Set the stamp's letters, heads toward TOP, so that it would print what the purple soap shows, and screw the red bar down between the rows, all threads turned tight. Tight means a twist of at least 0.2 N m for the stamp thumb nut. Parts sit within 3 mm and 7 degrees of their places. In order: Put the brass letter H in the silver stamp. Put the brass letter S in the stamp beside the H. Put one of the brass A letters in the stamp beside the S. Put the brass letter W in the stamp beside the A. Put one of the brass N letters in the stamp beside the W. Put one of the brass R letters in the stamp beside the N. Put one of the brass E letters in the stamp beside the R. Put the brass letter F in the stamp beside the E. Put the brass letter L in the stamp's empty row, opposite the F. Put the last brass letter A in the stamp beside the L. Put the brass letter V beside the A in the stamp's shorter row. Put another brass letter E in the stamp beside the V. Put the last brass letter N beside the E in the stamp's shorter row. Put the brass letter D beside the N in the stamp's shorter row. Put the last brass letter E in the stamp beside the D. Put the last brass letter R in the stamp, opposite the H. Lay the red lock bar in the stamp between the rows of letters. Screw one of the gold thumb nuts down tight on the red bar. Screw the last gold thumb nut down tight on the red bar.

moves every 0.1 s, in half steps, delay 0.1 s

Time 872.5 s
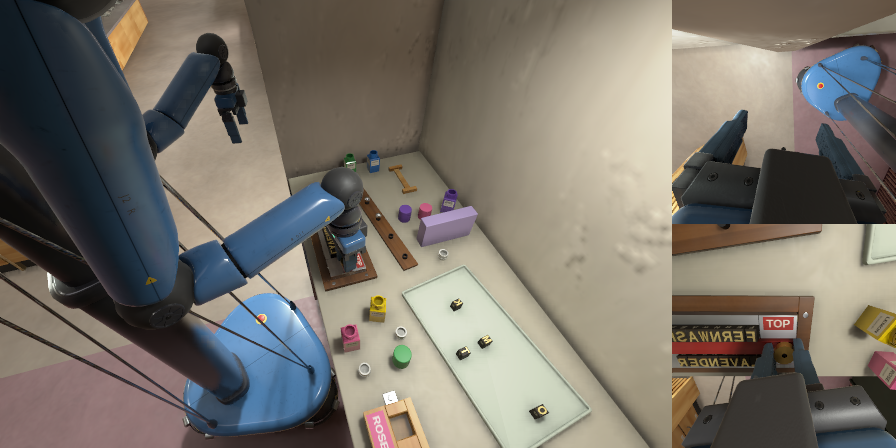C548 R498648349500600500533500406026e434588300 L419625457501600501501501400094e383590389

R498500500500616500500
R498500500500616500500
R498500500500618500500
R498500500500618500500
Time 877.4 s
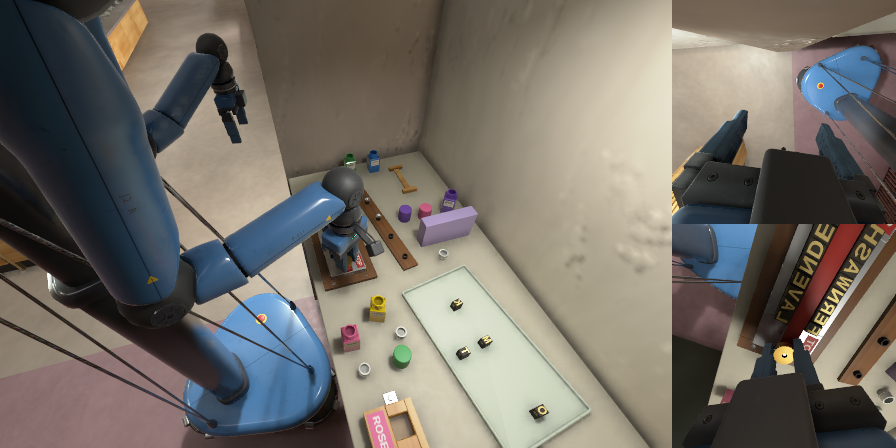C548 R498648349500600500564500576026e434589300 L419625457501600501501501400094e383590389

R500500500502532500500
R500500500500562500500
R500500500500586500500
R500500500500600500500
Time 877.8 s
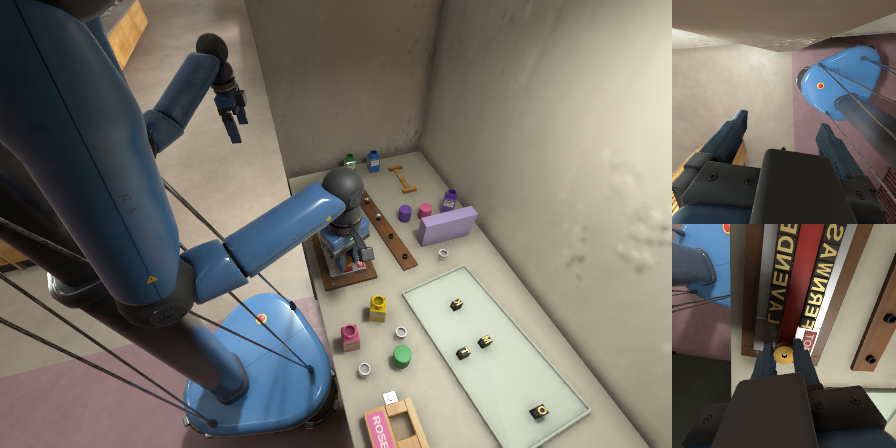C548 R498648349500600500586500552026e434589300 L419625457501600501501501400094e383590389

R500500500500606500500
R500500500500606500500
R498500500500606500500
R498500500500606500500
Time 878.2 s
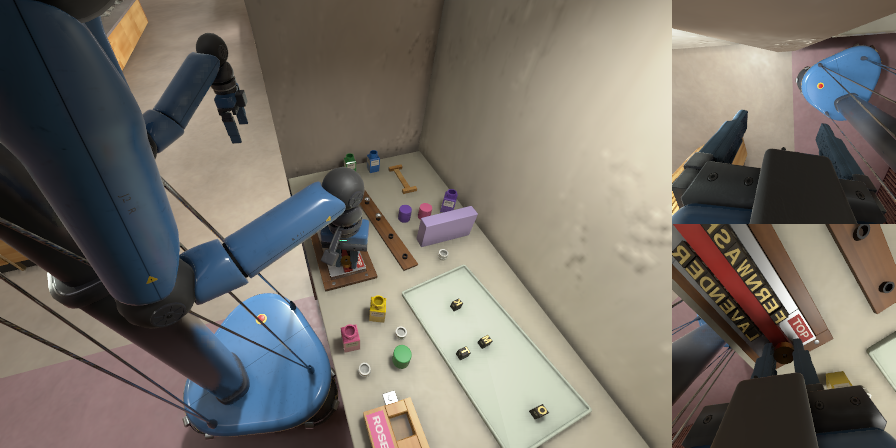C548 R498648349500600500597500475026e434589300 L419625457501600501501501400094e383590389

R498500500500606500500
R498500500500606500500
R498500500500604500500
R498500500500604500500
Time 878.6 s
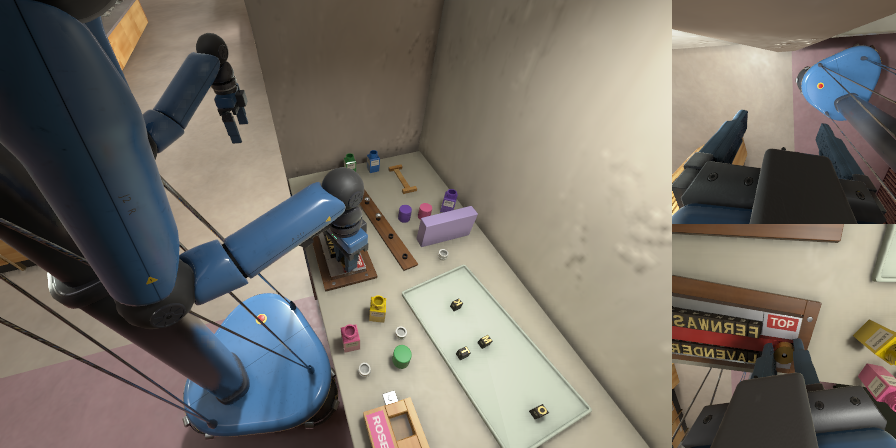C548 R498648349500600500549500413026e434589300 L419625457501600501501501400094e383590389

R498500500500606500500
R498500500500606500500
R498500500500606500500
R498500500500604500500
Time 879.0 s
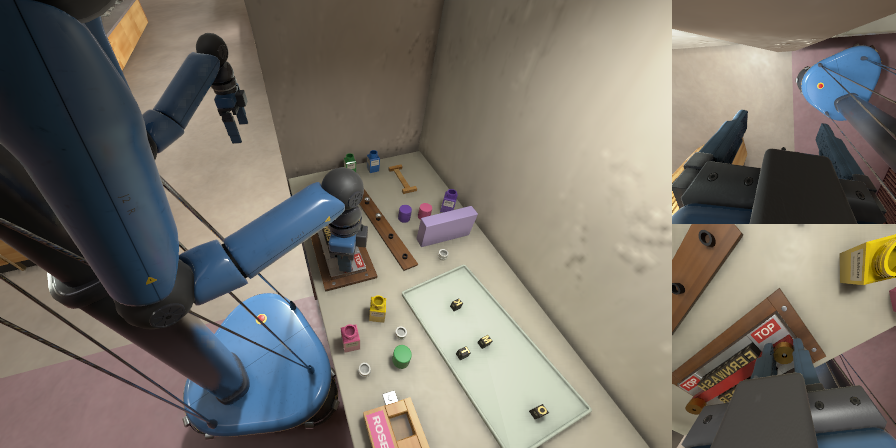C548 R498649349500600500472500404026e434589300 L419625457501600501501501400094e383590389

R498500500500594500500
R498500500500582502500
R498500502500574502500
R498500500500570500500
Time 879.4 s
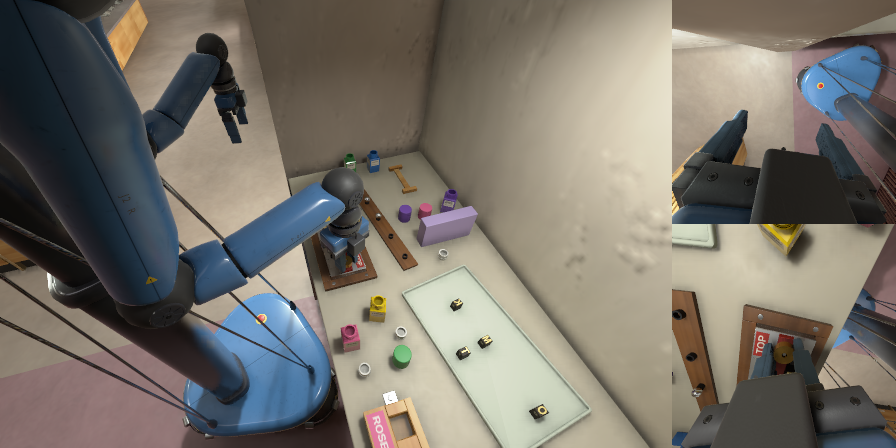C548 R498649349500600500418500443026e434589300 L419625457501600501501501400094e383590389

R500500500500562500500
R500500498500552500500
R500500498500538500500
R500500498500526500500
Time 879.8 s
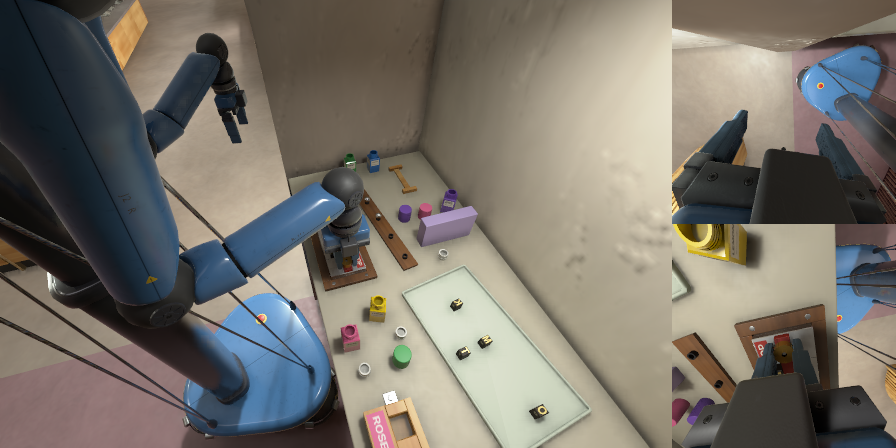C548 R498649349500600500402500482024e434589300 L419625457501600501501501400094e383590389

R500500498500514500500
hold
hold
R500500500500504500512
hold
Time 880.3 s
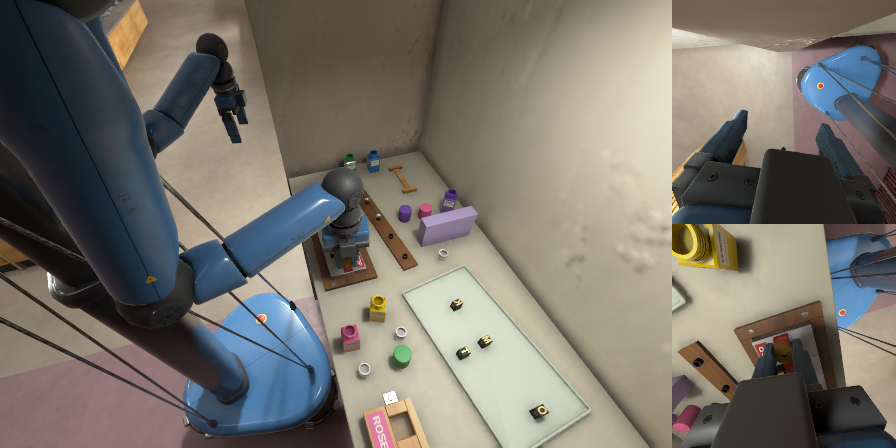C548 R498649349500600501401500489024e434589300 L419625457501600501501501400094e383590389

hold
R500500500
R500496500
R500490500
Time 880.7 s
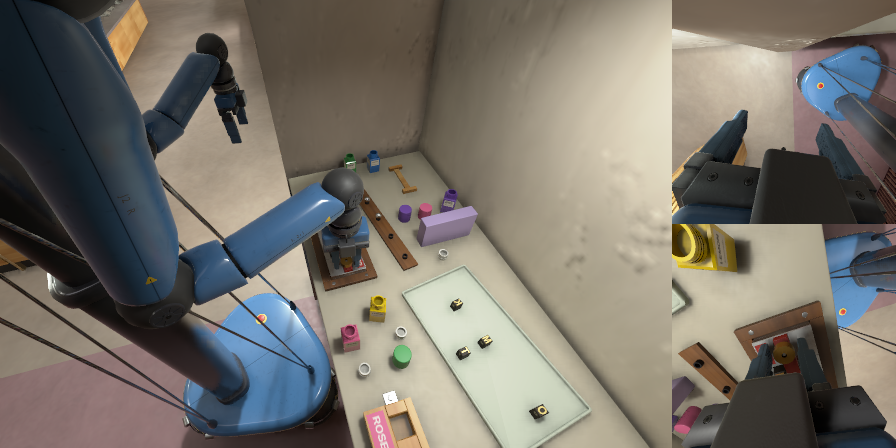C548 R498649349500600501400500490036e434589300 L419625457501600501501501400094e383590389

R500470500
R500446500
R500430500500500500524
R500426500
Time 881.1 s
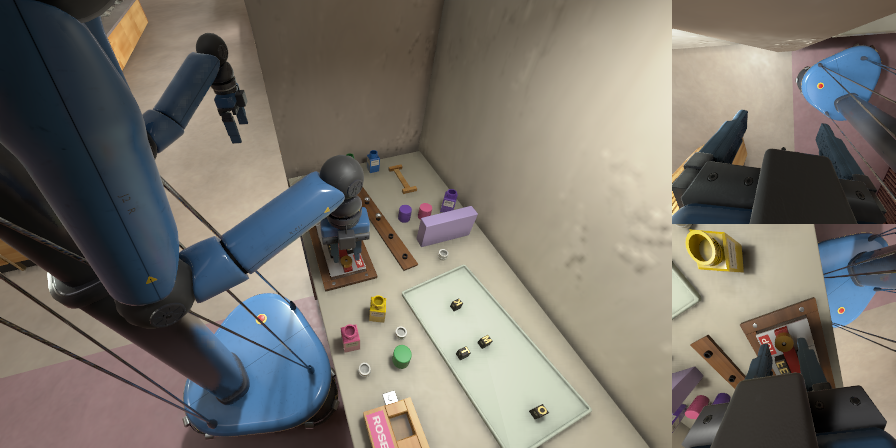C548 R498640349500600501400500490036e434589300 L419625457501600501501501400094e383590389

R500440500
R500464500
R500484500
R500494500
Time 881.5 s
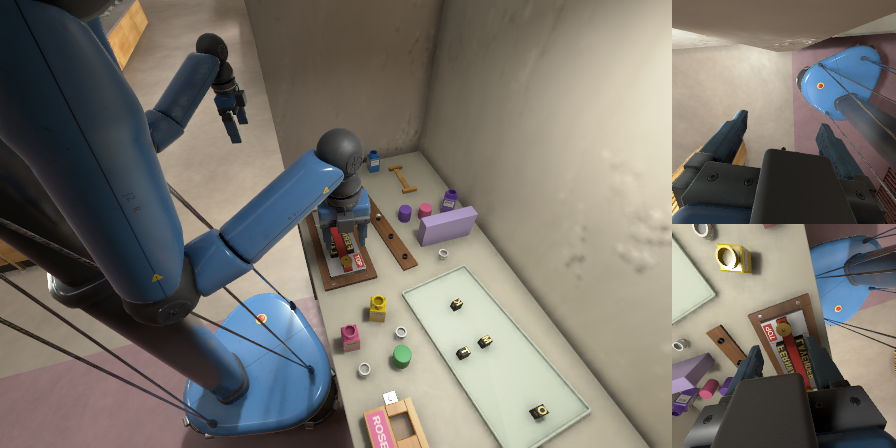C548 R498629349500600501400500490060e436589301 L419625457501600501501501400094e383590389

hold
hold
R499500504500498500500
R496500515500494500500
R489500538498486500500
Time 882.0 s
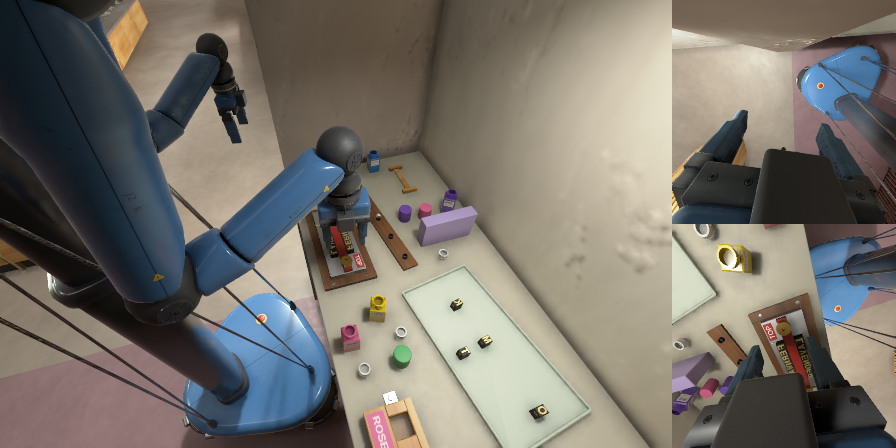C548 R498629349500600501401500490060e436589302 L419625457501600501501501400094e383590389

R484500563498478500474
R479502589500474500500
R473506608500472500500
R470522615500470502500
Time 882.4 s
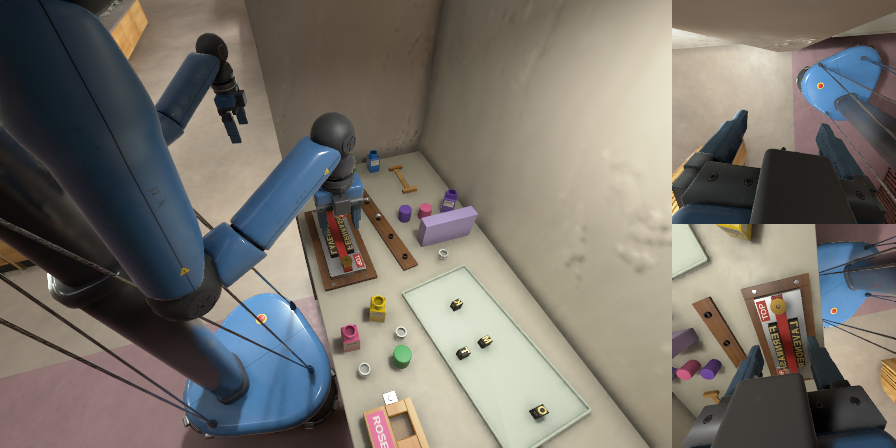C548 R494629362500600499403500475059e443590304 L419625457501600501501501400094e383590389

R470540613502470502500
R474552598502472500500
R479554575502476500500
R488540546502484502500
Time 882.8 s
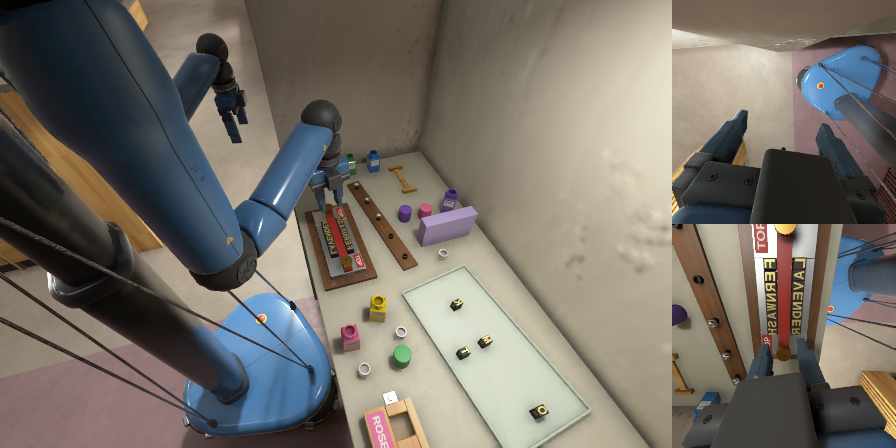C548 R488637386500600499411500455034e453591316 L419625457501600501501501400094e383590389

R495522523502490502500
R499508506
R500502500
hold
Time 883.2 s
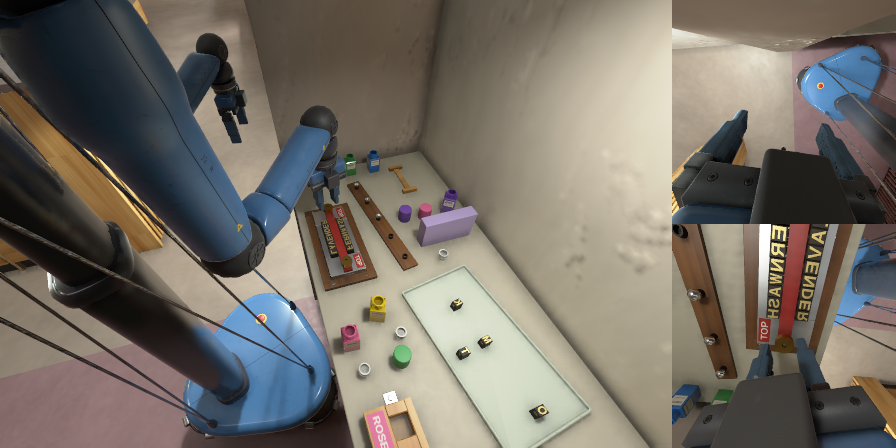C548 R486643393500600500415500447034e454591320 L419625457501600501501501400094e383590389

hold
R500506500
R500514500
R500520500
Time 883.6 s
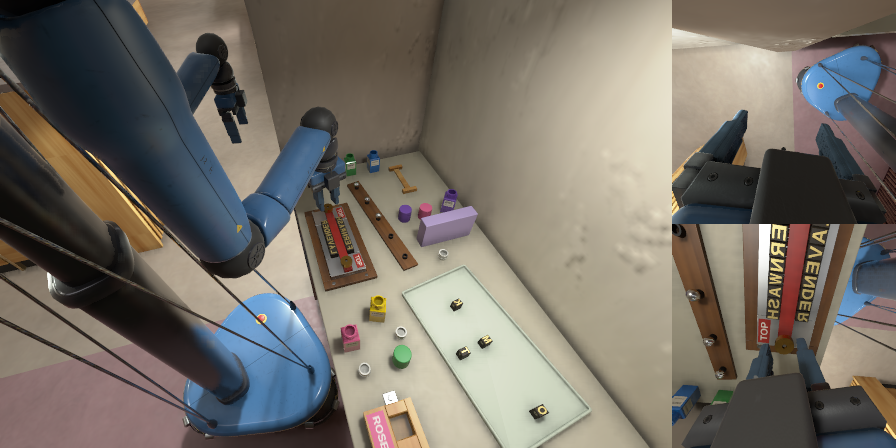C548 R486644393500600500415500447034e454591320 L419625457501600501501501400094e383590389

R500522500
R500520498
R500514500
R500508500
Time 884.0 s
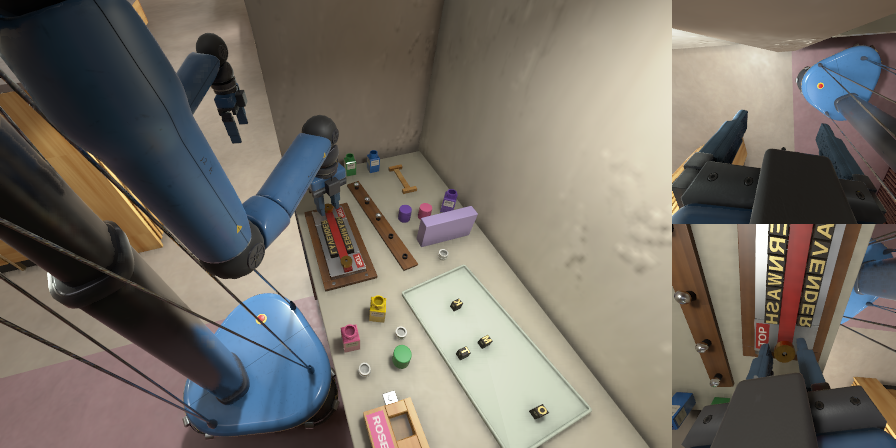C548 R486648393500600500415500447034e454591320 L419625457501600501501501400094e383590389

hold
hold
R500500500500500500466
hold
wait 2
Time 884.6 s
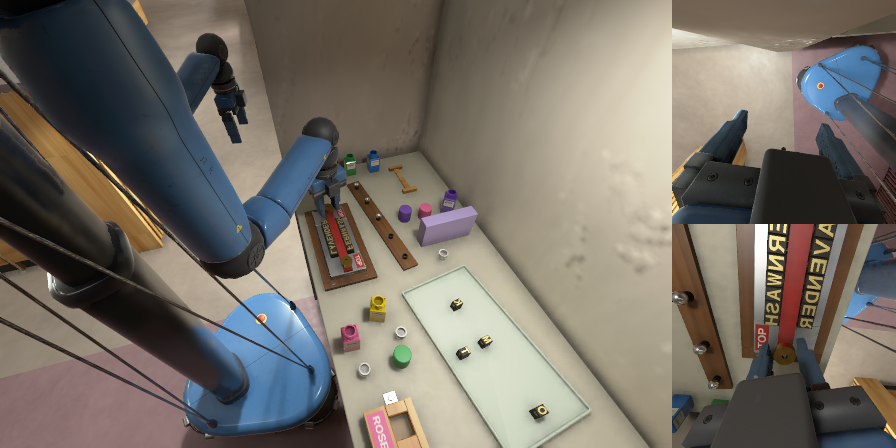C548 R486649393500600500415500447028e454591320 L419625457501600501501501400094e383590389

R500498500
hold
R500498500500502500500
R500498500500516500500
R500498500500530500500
R500498500500536498500
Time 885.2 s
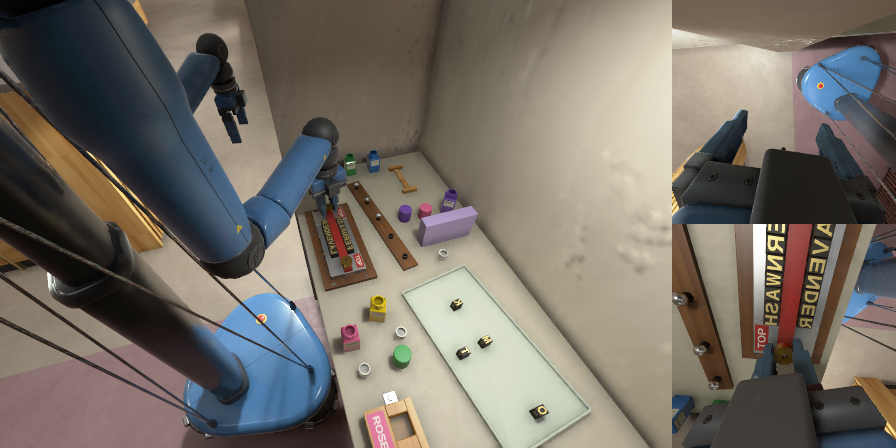C548 R486649393500600500414500450025e454591320 L419625457501600501501501400094e383590389

R500498500500534500500
R500498500500528500500
R500498500500520500500
R500500500500512500500
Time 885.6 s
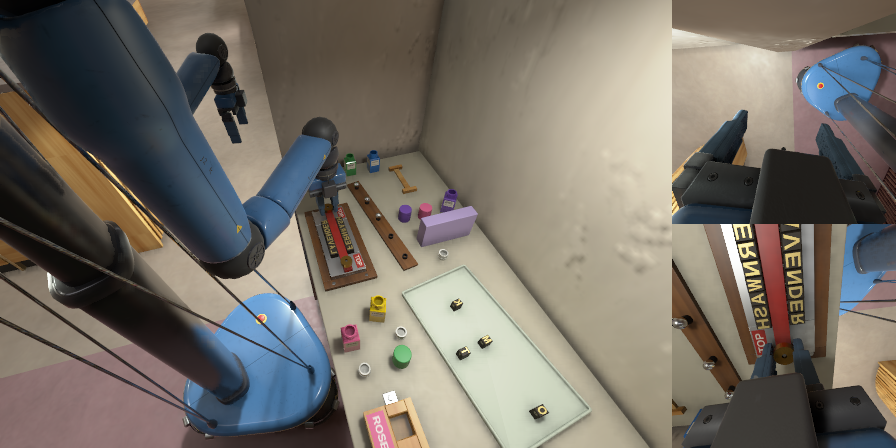C548 R486649393500600500404500471026e454591320 L419625457501600501501501400094e383590389

hold
hold
R500500500500502500510
hold
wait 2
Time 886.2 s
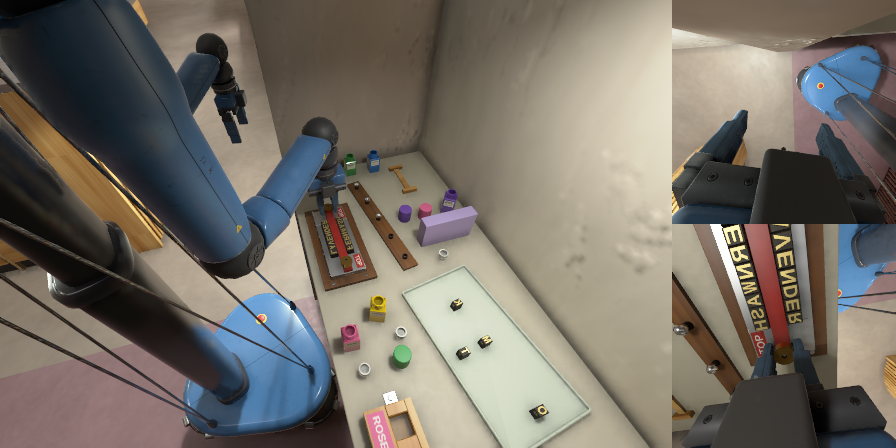C548 R486649393500600500403500475026e454591320 L419625457501600501501501400094e383590389

hold
R500498500500500500500
hold
R500494500
R500488498
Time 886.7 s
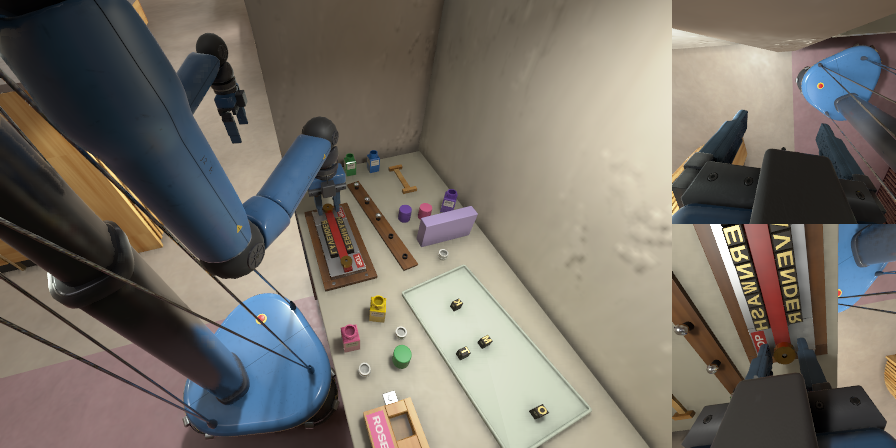C548 R486649393500600500403500476036e454591320 L419625457501600501501501400094e383590389

R499468496
R497450492
R489436479
R483432460500500500524
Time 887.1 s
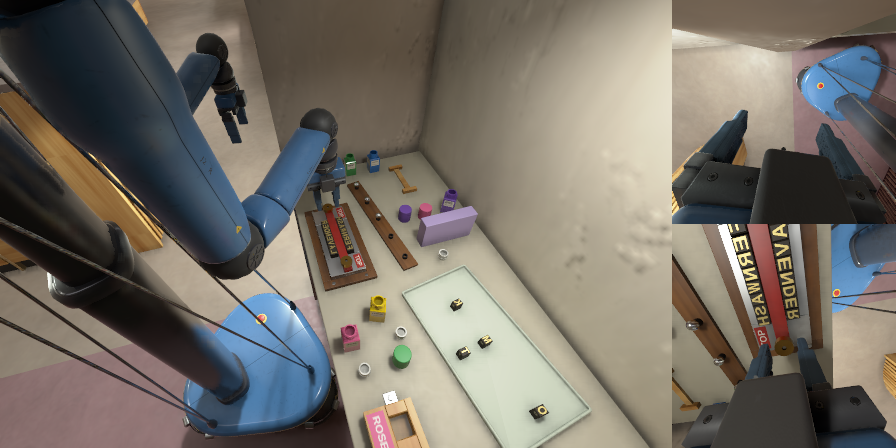C548 R486642392500600500403500476036e454591319 L419625457501600501501501400094e383590389

R477442448
R475460445
R483478458
R491492477
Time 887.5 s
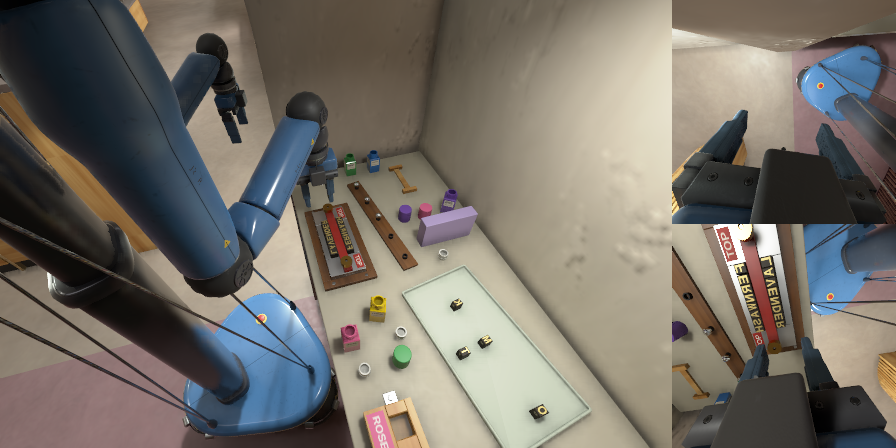C548 R482630382500600501403500476053e450591311 L419625457501600501501501400094e383590389

R497500492
hold
hold
hold
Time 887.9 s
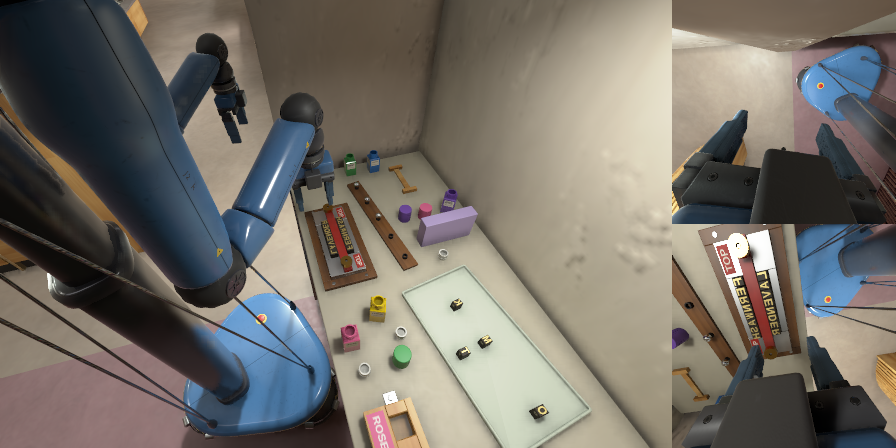C548 R480629379500600500403500476060e449591308 L419625457501600501501501400094e383590389

hold
hold
hold
hold
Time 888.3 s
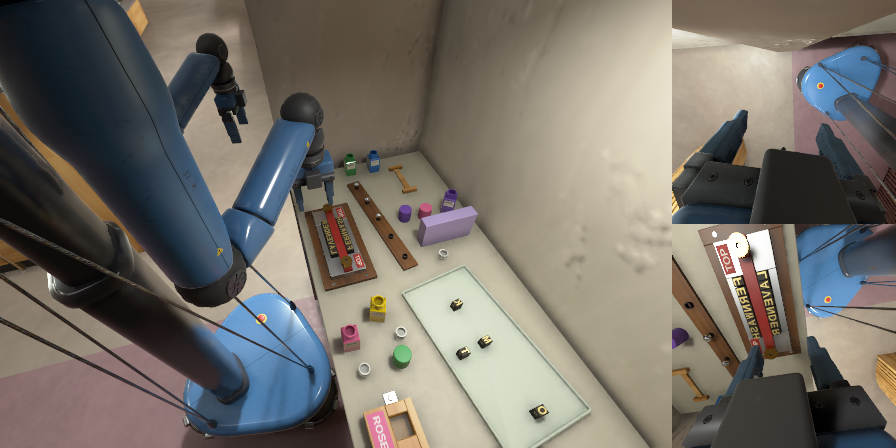C548 R480629379500600500403500476060e449591308 L419625457501600501501501400094e383590389

hold
hold
hold
hold
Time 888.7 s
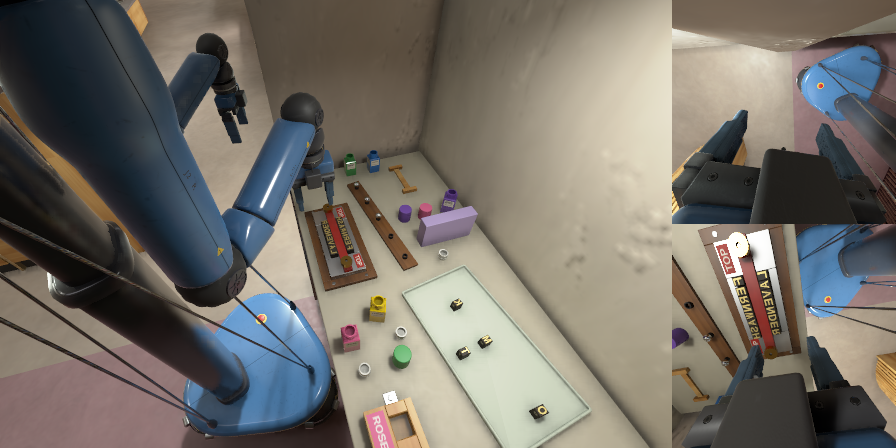C548 R480629379500600500403500476060e449591308 L419625457501600501501501400094e383590389

hold
hold
hold
hold
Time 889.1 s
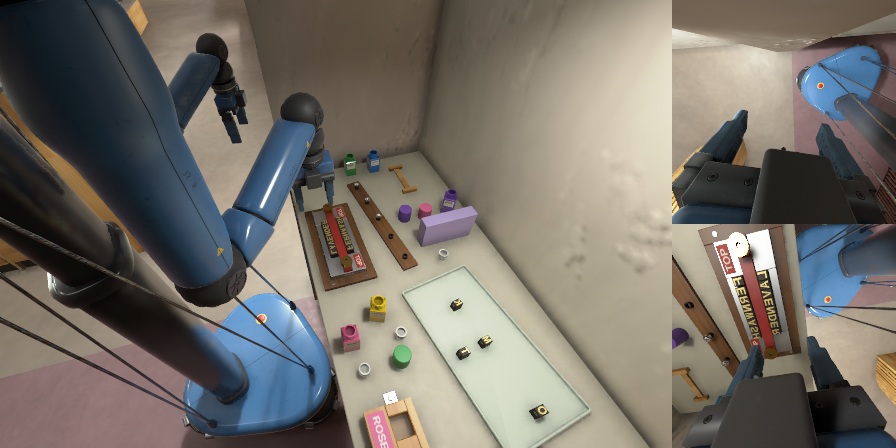C548 R480629379500600500403500476060e449591308 L419625457501600501501501400094e383590389

done
